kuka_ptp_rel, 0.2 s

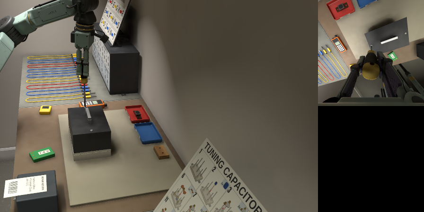R joints -73 111 60 102 -119 -115 159, 609 122 288, -5 3 -100, -35 -94 -1, 32. Torso joints 617. Base. Camera 473 -1078 750, 31 84 -45, 95 -31 7

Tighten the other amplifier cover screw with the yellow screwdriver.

PTP_REL {A1 -1.35, A2 2.82, A3 1.74, A4 -1.09, A5 -2.40, A6 2.12, A7 -10.15}
GRIP(22.8)
SET_torso({t1 -1.2})
